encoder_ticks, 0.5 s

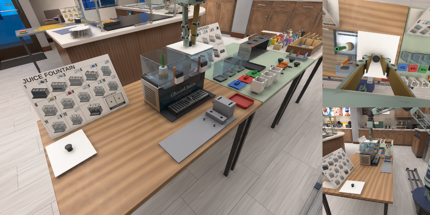R joints 37 44 61 0 75 -10, 791 -564 316, 0 0 -100, -45 -89 0, 37. Torso joints 23. Base. Camera 518 269 558, 39 -69 -61, -89 -45 -6
2464,2544,2744,2048,2903,1934,37,23,0,0,2048

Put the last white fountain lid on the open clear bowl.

2464,2543,2733,2048,2916,1934,42,23,0,0,2048
